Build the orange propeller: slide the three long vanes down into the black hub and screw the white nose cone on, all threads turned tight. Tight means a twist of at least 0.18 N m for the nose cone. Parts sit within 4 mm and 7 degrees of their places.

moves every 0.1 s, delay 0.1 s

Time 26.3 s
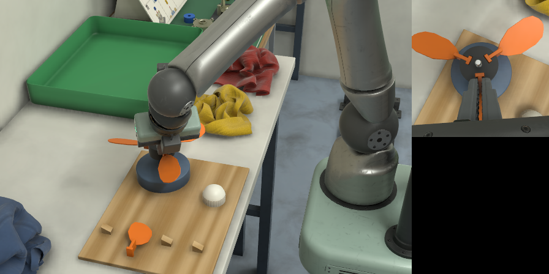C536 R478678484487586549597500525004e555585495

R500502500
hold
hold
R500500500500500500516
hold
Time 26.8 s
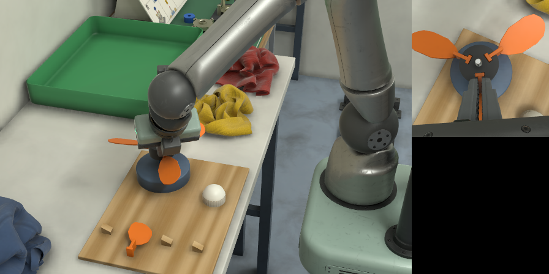C536 R478678484487586549597500525004e554585495

hold
hold
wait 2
R501494500500499499500
R502488499499497498500
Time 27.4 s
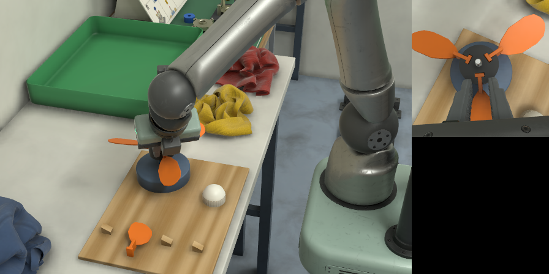C536 R478677484487586549597500525020e555585495

R507487496497490494500
R513490493495482489538
R519494490491472484500
R525498487488463481500
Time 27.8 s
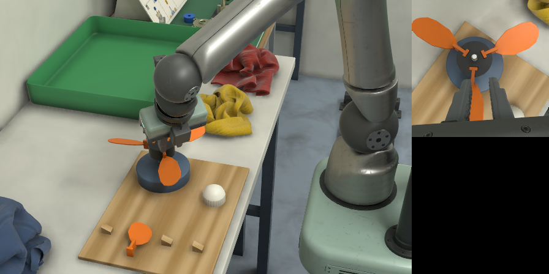C536 R483673481489592538585488551053e563583498

R528500486487457481500
R529502485486454484500
R527508486486456487500
R524516488486460490500
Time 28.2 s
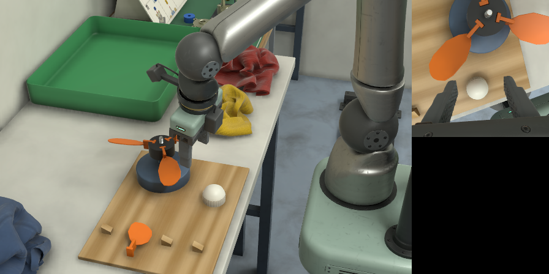C536 R496674475496599514531488594058e575581500

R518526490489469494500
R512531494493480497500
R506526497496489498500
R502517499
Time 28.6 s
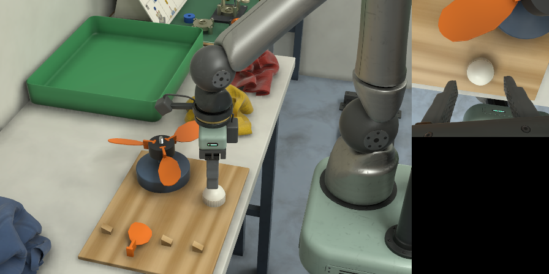C536 R501685472500600501499499600058e576581500

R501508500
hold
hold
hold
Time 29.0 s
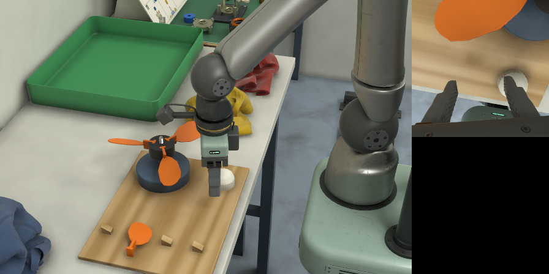C536 R502688472500600500497500600058e573582500

hold
R500499501
R501499504500501500500
R505499512500504500500
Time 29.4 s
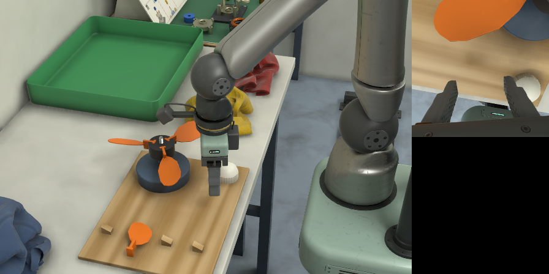C536 R502688472500600500498500600058e574581500

R508500520500506500500
R511500526500508500500
R511500529500509500500
R509500523500507500500
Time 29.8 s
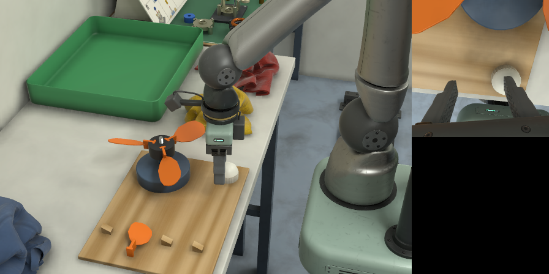C536 R506688483500600500509500600058e581581501

R506500515500504500500
hold
R501500502
hold
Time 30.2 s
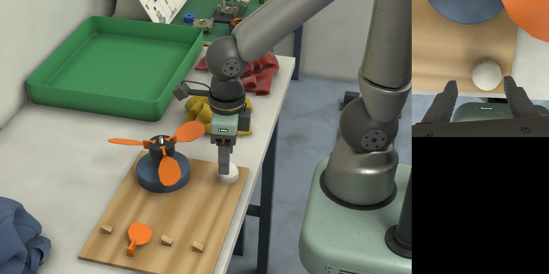C536 R508688487500600500513500599058e584581501

hold
R501504503500502500500
R503510506500503500500
R503517506
R501522503
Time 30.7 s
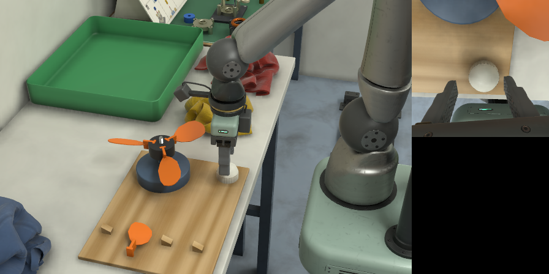C536 R509691489500600500516500599058e582581501

R500519501
R500512500
R500506499
hold
